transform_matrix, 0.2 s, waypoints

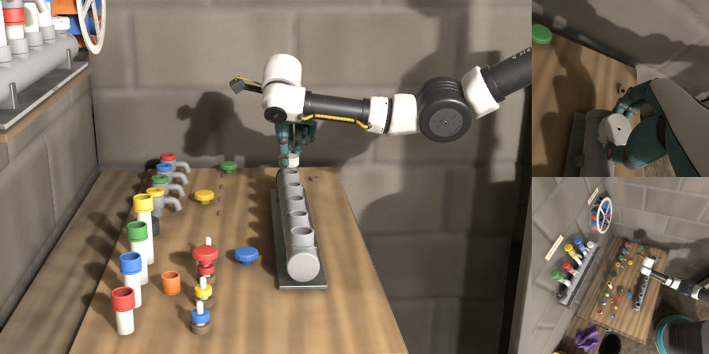R 485 -568 109, 1 0 -100, -53 -85 0, 36, tips 14 20 125, 24 71 125, 6 71 125, -10 42 56, -22 41 51. Base. Camera 829 784 552, -20 -92 -33, -98 21 0
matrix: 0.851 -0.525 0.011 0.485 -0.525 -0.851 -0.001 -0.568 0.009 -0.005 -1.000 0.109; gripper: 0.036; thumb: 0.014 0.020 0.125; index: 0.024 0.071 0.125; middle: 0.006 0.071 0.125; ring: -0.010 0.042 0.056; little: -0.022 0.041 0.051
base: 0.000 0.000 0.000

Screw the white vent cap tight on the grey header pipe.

matrix: 0.758 -0.652 0.001 0.484 -0.652 -0.758 0.001 -0.568 0.000 -0.001 -1.000 0.111; gripper: 0.023; thumb: 0.015 0.023 0.125; index: 0.024 0.070 0.125; middle: 0.006 0.070 0.125; ring: -0.010 0.043 0.056; little: -0.021 0.041 0.051
base: 0.000 0.000 0.001
